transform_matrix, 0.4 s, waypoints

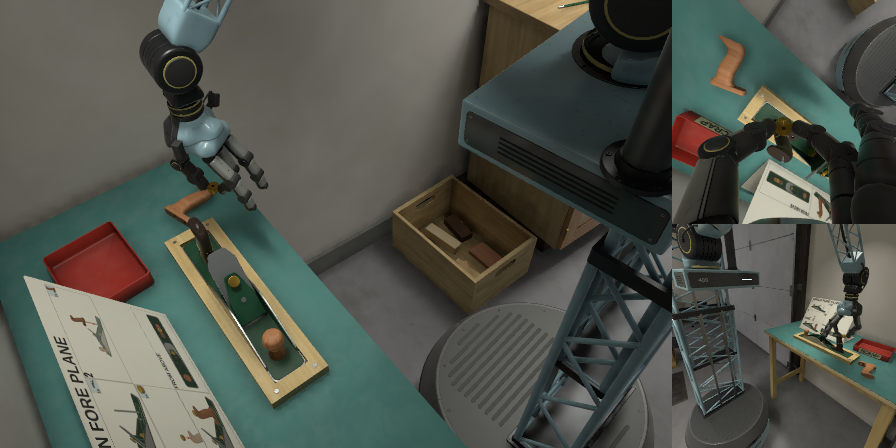R 602 437 170, 1 0 -100, -87 -49 -1, 19, tips 0 -23 175, 30 94 176, 0 20 178, -30 95 176. Base. Camera -190 749 923, 53 -41 -75, -68 -73 -8
matrix: 0.485 -0.874 0.009 0.602 -0.874 -0.485 0.004 0.437 0.001 -0.010 -1.000 0.170; gripper: 0.019; thumb: 0.000 -0.023 0.175; index: 0.030 0.094 0.176; middle: 0.000 0.020 0.178; ring: -0.030 0.095 0.176
base: 0.000 0.000 0.000

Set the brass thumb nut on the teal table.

matrix: 0.361 -0.933 0.011 0.624 -0.933 -0.361 0.001 0.400 0.003 -0.011 -1.000 0.077; gripper: 0.004; thumb: 0.000 -0.015 0.173; index: 0.030 0.094 0.177; middle: 0.000 0.010 0.174
